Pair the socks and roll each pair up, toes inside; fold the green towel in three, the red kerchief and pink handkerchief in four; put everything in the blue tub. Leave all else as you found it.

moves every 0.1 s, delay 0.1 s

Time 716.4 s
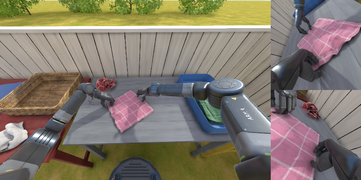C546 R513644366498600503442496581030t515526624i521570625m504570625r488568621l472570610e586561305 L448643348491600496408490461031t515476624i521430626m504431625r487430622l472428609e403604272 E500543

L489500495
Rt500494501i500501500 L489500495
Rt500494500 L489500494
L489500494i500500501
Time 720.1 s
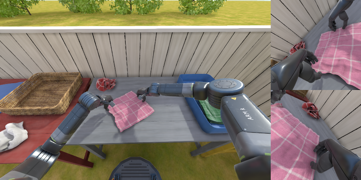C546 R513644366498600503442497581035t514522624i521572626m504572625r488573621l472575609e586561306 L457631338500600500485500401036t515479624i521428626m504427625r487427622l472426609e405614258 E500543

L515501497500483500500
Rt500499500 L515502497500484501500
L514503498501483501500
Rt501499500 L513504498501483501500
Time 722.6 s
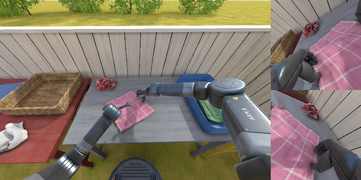C546 R512642364498600503442496581037t515520624i521572626m504572625r488573621l472575609e587560305 L462643331498600502551503414036t515479624i521428626m504427625r487427622l472426609e426626254 E500543

R499502498
R500502499
hold
hold
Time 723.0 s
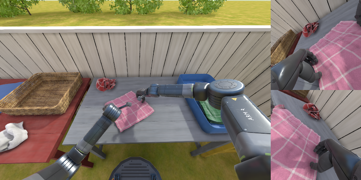C546 R511644364498600503442496581037t515521624i521572626m504572625r488573621l472575609e587562305 L462643331498600502551503414036t515479624i521428626m504427625r487427622l472426609e426626254 E500543

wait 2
R500500500 L500500500
R500501500 L500501500
Rt501501500 L500501499
L500501499
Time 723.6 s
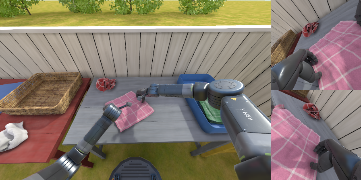C546 R511644364498600503442496581037t515521624i521572626m504572625r488573621l472575609e586562306 L462644331498600502551503414036t515479624i521428626m504427625r487427622l472426609e426626254 E500543

R500502499 L499502499
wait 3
Rt500505500i500494500m500495500r500495500l500496500 Lt500495500i500506500m500505500r500505500l500506500
R500503499 L500503499
Ri500494500l500495500 Li500506500m500505500r500505500
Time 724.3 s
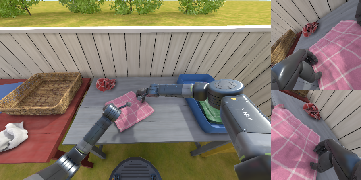C546 R511644364498600503442497581035t515521624i521571626m504572625r488572621l472574609e586562306 L462644331499600502551503414035t515478624i521429626m504428625r487428622l472427609e426626254 E500543

R500502500t500505500i500494500m500495500r500495500l500495500 L499502500t500495500i500506500m500505500r500505500l500505500
Ri500494500l500495500 Li500506500m500505500r500505500l500505500
Rt501505500i500494500m500495500r500495500l500494500 Lt500495500i500506500m500505500r500505500l500505500
Rt500505500i500494500m500495500r500495500l500494500 L499501500t500495500i500506500m500505500r500505500l500505500
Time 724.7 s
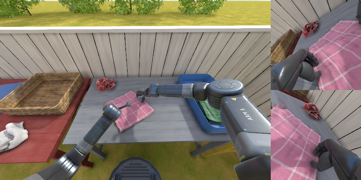C546 R511644364498600503442497581024t515525625i521563626m504565625r488565621l472568610e586562306 L462644331499600502551503414024t515475625i521437626m504435625r487435622l472434609e426626254 E500543

Rt500506500i500494500m500495500r500495500l500494500 Lt500494500i500506500m500505500r500505500l500505500
Rt500506500i500494500m500495500r500495500l501494500 Lt500494500i500507500m500505500r500505500l500505500
Rt500506500i500493500m500495500r500495500l501494500 Lt500494500i500507500m500505500r500505500l500505500
R500501499t500506499i500493499m500495500r500495500l500494500 Lt500493500i500507499m500505500r500505500l500505500
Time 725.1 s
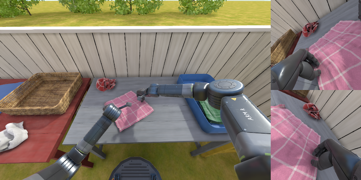C546 R511644364498600503442497581013t515530625i521556626m504559625r488560621l472560610e586562306 L462644331499600502551503414013t515471625i521444626m504441626r487441622l472440609e426626254 E500543

Rt500506499i500493498m500495500r500495500l500494500 L499502500t500493499i500507498m500506499r500506500l501505500
R500502500t501506500i500495498m500495500r500495500l500494500 Lt500492499m500506499r500506500l501505500
Rm500495500r500495500l500494500 L499501500t500492499m500505500r500506500l500505500
Rt500504500m500495500r500495500 L499501500m500504501r500505500l500505500
